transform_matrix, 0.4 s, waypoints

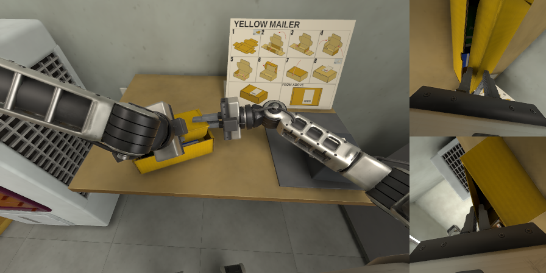R 460 -22 99, 15 97 -18, -36 -12 -93, 7. L 411 31 113, 61 -21 -76, 79 20 58, 24. Base. Head -6 50. Camera 116 -8 443, 64 -7 -77, -11 -99 0
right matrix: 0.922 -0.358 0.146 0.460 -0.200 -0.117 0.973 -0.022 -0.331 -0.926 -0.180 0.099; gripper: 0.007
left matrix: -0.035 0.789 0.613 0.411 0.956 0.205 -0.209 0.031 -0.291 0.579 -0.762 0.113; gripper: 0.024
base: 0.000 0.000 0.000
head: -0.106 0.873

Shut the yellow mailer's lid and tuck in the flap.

right matrix: 0.903 -0.405 0.146 0.460 -0.203 -0.100 0.974 -0.024 -0.379 -0.909 -0.173 0.099; gripper: 0.005
left matrix: -0.050 0.817 0.574 0.413 0.953 0.212 -0.218 0.032 -0.300 0.536 -0.789 0.106; gripper: 0.023
head: -0.107 0.872
